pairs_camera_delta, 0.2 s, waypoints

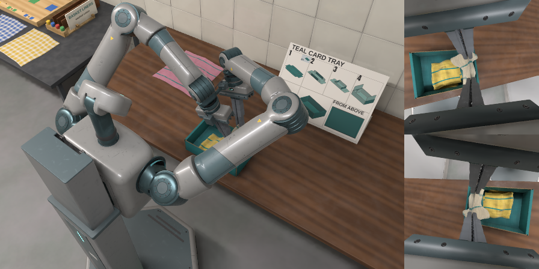R 147 -47 1442, 17 85 50, -76 -21 62, 3. L 99 7 1400, 39 61 69, 76 21 -61, 3. Base. Camera 1257, -4 -64 -77

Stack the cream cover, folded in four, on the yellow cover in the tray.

R: position x=+0 y=+10 z=+13 rotation rx=-3.6 ry=+3.8 rz=-3.6 grip=+2 | L: position x=-1 y=+10 z=+13 rotation rx=-4.0 ry=+4.2 rz=-3.3 grip=+2 | base forward=+0 left=+0 turn_left=+0.0
